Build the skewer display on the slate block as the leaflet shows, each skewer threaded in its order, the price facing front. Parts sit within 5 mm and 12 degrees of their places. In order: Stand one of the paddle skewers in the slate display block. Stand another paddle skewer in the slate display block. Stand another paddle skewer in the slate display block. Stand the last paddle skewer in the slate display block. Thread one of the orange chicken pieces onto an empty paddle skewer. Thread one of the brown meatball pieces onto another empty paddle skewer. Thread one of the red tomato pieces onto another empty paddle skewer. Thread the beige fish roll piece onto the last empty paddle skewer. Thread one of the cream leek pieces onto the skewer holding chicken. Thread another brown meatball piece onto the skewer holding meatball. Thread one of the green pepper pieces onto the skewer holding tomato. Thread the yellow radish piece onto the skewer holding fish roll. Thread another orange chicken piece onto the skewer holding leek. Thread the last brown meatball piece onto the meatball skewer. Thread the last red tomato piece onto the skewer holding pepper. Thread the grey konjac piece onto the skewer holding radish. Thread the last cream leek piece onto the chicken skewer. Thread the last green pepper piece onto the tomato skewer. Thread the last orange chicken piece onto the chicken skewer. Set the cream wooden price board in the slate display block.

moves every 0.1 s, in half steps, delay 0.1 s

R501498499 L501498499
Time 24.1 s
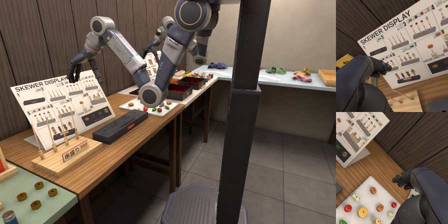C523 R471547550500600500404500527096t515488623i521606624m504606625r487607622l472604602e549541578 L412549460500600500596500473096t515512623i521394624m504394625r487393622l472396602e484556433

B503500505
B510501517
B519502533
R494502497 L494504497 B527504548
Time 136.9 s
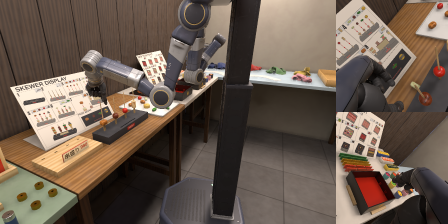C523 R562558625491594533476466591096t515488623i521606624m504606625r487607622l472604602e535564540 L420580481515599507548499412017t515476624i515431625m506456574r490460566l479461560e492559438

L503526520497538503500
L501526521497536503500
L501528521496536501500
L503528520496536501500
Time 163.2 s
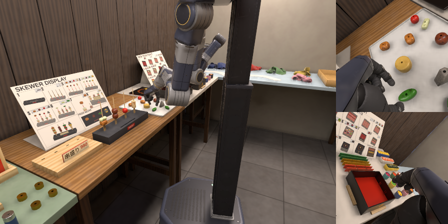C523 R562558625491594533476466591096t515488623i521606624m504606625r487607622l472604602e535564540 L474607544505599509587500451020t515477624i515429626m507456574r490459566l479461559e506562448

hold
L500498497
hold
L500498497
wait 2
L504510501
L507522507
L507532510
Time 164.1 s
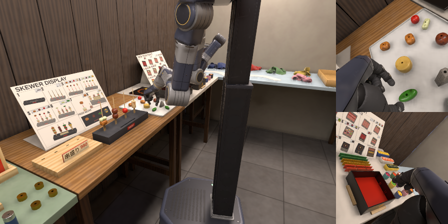C523 R562558625491594533476466591096t515488623i521606624m504606625r487607622l472604602e535564540 L474608544505599509587500451020t515477624i515429626m507456574r490459566l479461559e506562448

L507536510t500496500i500505500
L506532506i500506500
L503524500t500496500i500506500
L500512497t499496500i500506500
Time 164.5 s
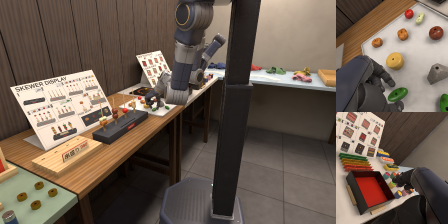C523 R562558625491594533476466591096t515488623i521606624m504606625r487607622l472604602e535564540 L475616546505599509587500451014t515474624i515434626m507456574r490459566l479461559e505562450

L501504496t500496500i501506500
Lt500496500i501507500
Lt500496500i500504499
Lt500497499i500505498
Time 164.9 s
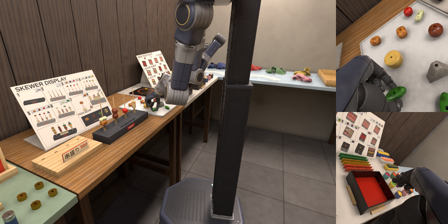C523 R562558625491594533476466591096t515488623i521606624m504606625r487607622l472604602e535564540 L475616546505599509587500451009t515471625i516439626m507456574r490459566l479461559e505562449

Lt500492498i501509497m500500498r500500498l500500498
L501500499t501489497i502512496m500500497r500500497
Lt501489497m500500497l500500497
Lt501488496i502512496m500500497r500500497
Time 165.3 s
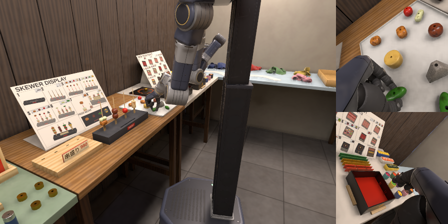C523 R562558625491594533476466591096t515488623i521606624m504606625r487607622l472604602e535564540 L475617546505599509587500451007t515470624i516440625m507456572r490459564l479460557e505562450

Lt501488497m500500497r500500497l501499498
Lm500500497l501499498
Lm500500497r499500497l500499498
L501498499
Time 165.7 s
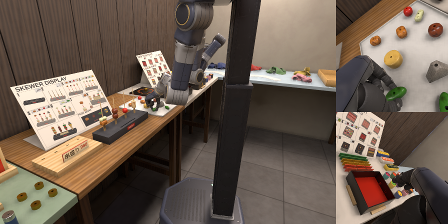C523 R562558625491594533476466591096t515488623i521606624m504606625r487607622l472604602e535564540 L475617546505599509587500451007t515470624i516440625m507456569r491459561l479460555e505562450

L501486499m500500497r500499497l500500498
L500472497
L497454494500498500500m500500497r500499498l500499498
L496438490
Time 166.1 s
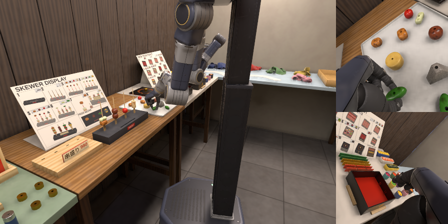C523 R562558625491594533476466591096t515488623i521606624m504606625r487607622l472604602e535564540 L475613546505599509587500451007t515470624i516440625m507455565r490459557l479459552e505562449

L489422477
L479414464m500499499r500499499
L472412452
L468414445500498500500
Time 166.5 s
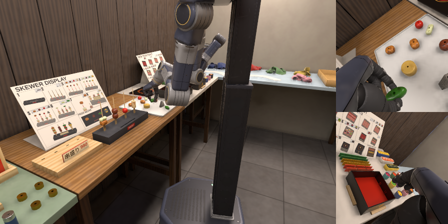C523 R562558625491594533476466591096t515488623i521606624m504606625r487607622l472604602e535564540 L473598542505599509588500452007t515470624i516440625m507455563r490458556l478458551e506562447

L464418440
L462420439
L458424435
L455430432
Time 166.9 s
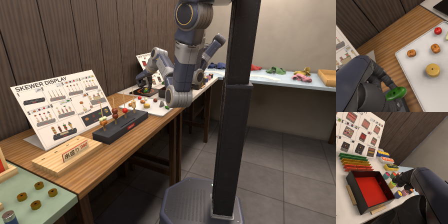C523 R562558625491594533476466591096t515488623i521606624m504606625r487607622l472604602e535564540 L464577528505599509588500453008t515470624i516440625m507454563r490458556l478458551e507563444

L448442427
L441458423500498500500
L437474419
L434488419
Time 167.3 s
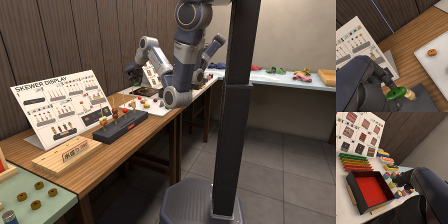C523 R562558625491594533476466591096t515488623i521606624m504606625r487607622l472604602e535564540 L451566512505599510589500454008t515470624i516440625m507454563r490458556l478458551e506563442

L437498424
L444504432
L459504450
L475502469499498501500
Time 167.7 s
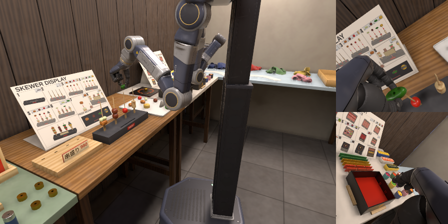C523 R562558625491594533476466591096t515488623i521606624m504606625r487607622l472604602e535564540 L439566498505599509588500453008t515470624i516440625m507454563r490458556l478458551e506563441

L490500484
hold
hold
L501498499
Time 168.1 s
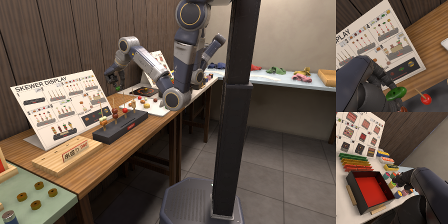C523 R562558625491594533476466591096t515488623i521606624m504606625r487607622l472604602e535564540 L436567494505599509589500454008t515470624i516440625m507454563r490458556l478458551e506563440

hold
L503500503
L506502509501500501500t502488497i502511497r499499500
L510502516
L514502520503502500500
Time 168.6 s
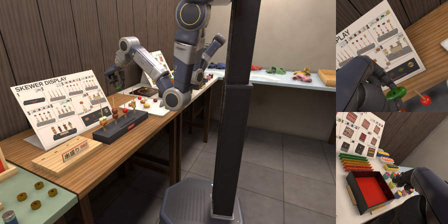C523 R562558625491594533476466591096t515488623i521606624m504606625r487607622l472604602e535564540 L436567495504599509589501454008t515470624i516440626m507454563r490457556l478458551e506563441

L514504523504502501500
L513504521503500503500
L510504516
L507502510
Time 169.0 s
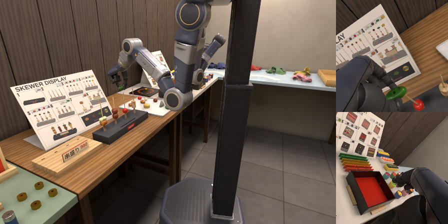C523 R562558625491594533476466591096t515488623i521606624m504606625r487607622l472604602e535564540 L439568500503599511588502453008t515470624i516440626m507454563r490457556l478458551e507563441

L506504503
L503506500
L501510499
L501510499
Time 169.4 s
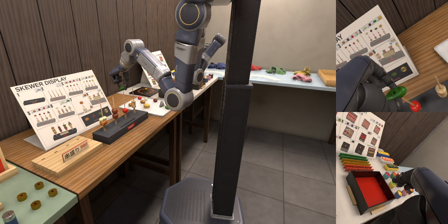C523 R562558625491594533476466591096t515488623i521606624m504606625r487607622l472604602e535564540 L439569501503599511589502454008t515470624i516440626m507454563r490457556l478458551e508563440

L503512497
L501512496
L500514497
L501518499
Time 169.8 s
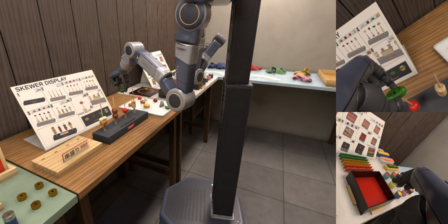C523 R562558625491594533476466591096t515488623i521606624m504606625r487607622l472604602e535564540 L439572501503599511589502454008t515470624i516440626m507454563r490457556l478458551e510563440

L501522499
L503526497
L503538497
L501550499501500501500
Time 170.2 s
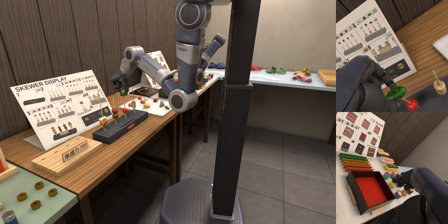C523 R562558625491594533476466591096t515488623i521606624m504606625r487607622l472604602e535564540 L439578501503599511589502454008t515470624i516440626m507454563r490457556l478458551e514564438

L501556499
L501554499
L503544497
L503530497t501491497i501509497
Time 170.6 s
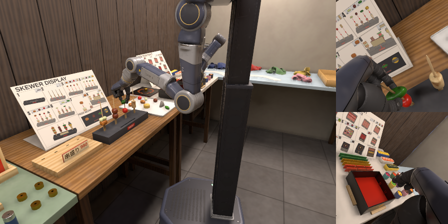C523 R562558625491594533476466591096t515488623i521606624m504606625r487607622l472604602e535564540 L439589501503599511588503453008t515470624i516440626m507454563r490457556l478458551e519564436

L501516499t500497499i500503499
Lt500501500i500499500
L501500499t500502500i500498500
Lt500503500i500497500
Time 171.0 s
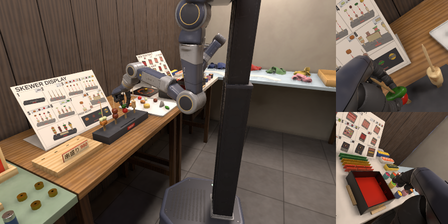C523 R562558625491594533476466591096t515488623i521606624m504606625r487607622l472604602e535564540 L439593501503599511588503454010t515471624i516438626m507454563r490457556l478458551e519564436

Lt500504500i500496500
Lt500506500i500492499m500502503r500502503l501502502
Lt500503500m500501504r500501503l500501503
Li499496500m499502507r500502506l501502506
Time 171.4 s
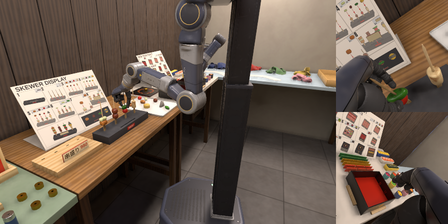C523 R562558625491594533476466591096t515488623i521606624m504606625r487607622l472604602e535564540 L439593501503599511588503454017t515476624i516432625m507456565r490458558l478459552e519564436

L501496499i499499500m499501507r500501505l500501504
L500486497m499500506r500500504l500500503
L499472496i500501500m500500502r500500502l500500502
L500454494m500500502r500500502
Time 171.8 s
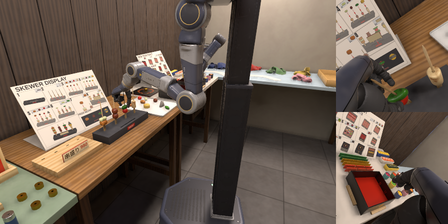C523 R562558625491594533476466591096t515488623i521606624m504606625r487607622l472604602e535564540 L439592501503599512588503453018t515476624i515429625m506457572r490459563l478461557e519564436

L500434494m500500502
L501418496m500499502r500500502l501500501
L501412499t500505500i500495500
L504424504500504497500t500512500i500489500
